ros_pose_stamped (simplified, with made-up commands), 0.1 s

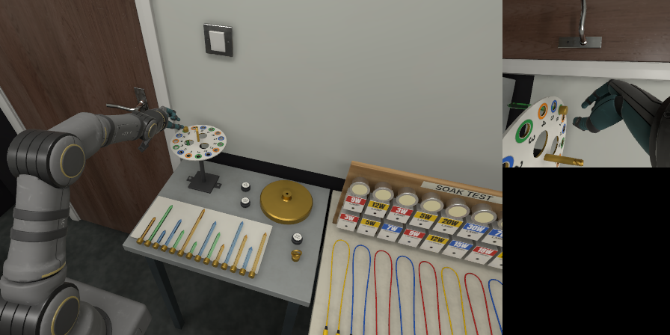R 691 63 249, 60 -40 -69, 71 66 23, 12, tips 12 22 104, 13 56 105, 5 36 62. Base. Camera -36 -402 847, 69 21 -69, 30 -95 1
pose: {position: {x: 0.6908, y: 0.0632, z: 0.2491}, orientation: {x: 0.408, y: 0.825, z: -0.052, w: 0.387}}
gripper: {position: 0.0116}
thumb: {thumb_x: 0.0124, thumb_y: 0.0220, thumb_z: 0.1044}
index: {index_x: 0.0130, index_y: 0.0563, index_z: 0.1054}
middle: {middle_x: 0.0051, middle_y: 0.0360, middle_z: 0.0618}
base: {forward: 0.0000, left: 0.0000, turn_left: 0.000}

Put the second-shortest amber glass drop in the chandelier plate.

pose: {position: {x: 0.6440, y: 0.0664, z: 0.2534}, orientation: {x: 0.525, y: 0.763, z: 0.005, w: 0.377}}
gripper: {position: 0.0111}
thumb: {thumb_x: 0.0124, thumb_y: 0.0221, thumb_z: 0.1044}
index: {index_x: 0.0130, index_y: 0.0561, index_z: 0.1054}
middle: {middle_x: 0.0051, middle_y: 0.0362, middle_z: 0.0623}
